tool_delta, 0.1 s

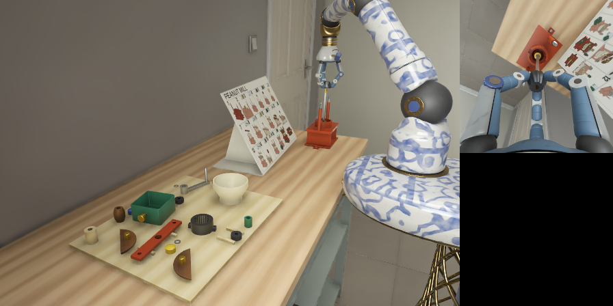R 385 228 1365, 3 100 1, -92 2 40, 27, tips 0 -21 146, 19 12 145, -18 12 145. Base. Camera 475, -1 35 94, 100 2 0

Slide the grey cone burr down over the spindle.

R499501504500500500485t500508497i490493496m510494495 B500500500
